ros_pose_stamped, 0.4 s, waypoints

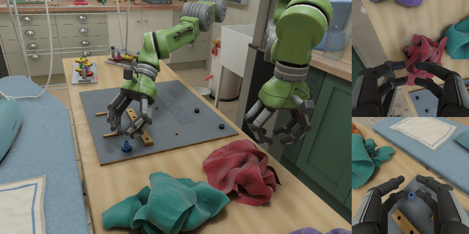R 659 315 80, 53 48 -70, 68 -73 0, 23, tips 18 -19 147, 18 20 147, -18 19 147, -18 -19 147. L 378 535 124, 0 0 -100, 95 -32 0, 17, tips 18 16 131, 18 -16 131, -18 -16 130, -18 16 130. Base. Camera 787 893 454, -37 -79 -49, -91 40 4
right_pose: {position: {x: 0.6589, y: 0.3147, z: 0.0797}, orientation: {x: -0.859, y: -0.336, z: -0.361, w: 0.140}}
right_gripper: {position: 0.0230}
right_thumb: {thumb_x: 0.0185, thumb_y: -0.0192, thumb_z: 0.1466}
right_index: {index_x: 0.0184, index_y: 0.0198, index_z: 0.1465}
right_middle: {middle_x: -0.0184, middle_y: 0.0192, middle_z: 0.1468}
right_ring: {ring_x: -0.0184, ring_y: -0.0195, ring_z: 0.1467}
left_pose: {position: {x: 0.3783, y: 0.5352, z: 0.1241}, orientation: {x: -0.812, y: -0.584, z: -0.002, w: 0.001}}
left_gripper: {position: 0.0166}
left_thumb: {thumb_x: 0.0184, thumb_y: 0.0161, thumb_z: 0.1308}
left_index: {index_x: 0.0184, index_y: -0.0165, index_z: 0.1308}
left_middle: {middle_x: -0.0184, middle_y: -0.0162, middle_z: 0.1301}
left_ring: {ring_x: -0.0184, ring_y: 0.0162, ring_z: 0.1303}
base: {forward: 0.0000, left: 0.0000, turn_left: 0.000}

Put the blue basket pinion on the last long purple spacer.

right_pose: {position: {x: 0.6598, y: 0.3129, z: 0.0467}, orientation: {x: -0.858, y: -0.337, z: -0.361, w: 0.140}}
right_gripper: {position: 0.0223}
right_thumb: {thumb_x: 0.0185, thumb_y: -0.0188, thumb_z: 0.1468}
right_index: {index_x: 0.0184, index_y: 0.0199, index_z: 0.1465}
right_middle: {middle_x: -0.0184, middle_y: 0.0194, middle_z: 0.1469}
right_ring: {ring_x: -0.0184, ring_y: -0.0193, ring_z: 0.1468}
left_pose: {position: {x: 0.3781, y: 0.5352, z: 0.1242}, orientation: {x: -0.812, y: -0.584, z: -0.002, w: 0.001}}
left_gripper: {position: 0.0167}
left_thumb: {thumb_x: 0.0184, thumb_y: 0.0161, thumb_z: 0.1309}
left_index: {index_x: 0.0184, index_y: -0.0164, index_z: 0.1309}
left_middle: {middle_x: -0.0184, middle_y: -0.0163, middle_z: 0.1300}
left_ring: {ring_x: -0.0184, ring_y: 0.0160, ring_z: 0.1302}
base: {forward: 0.0001, left: 0.0000, turn_left: 0.000}
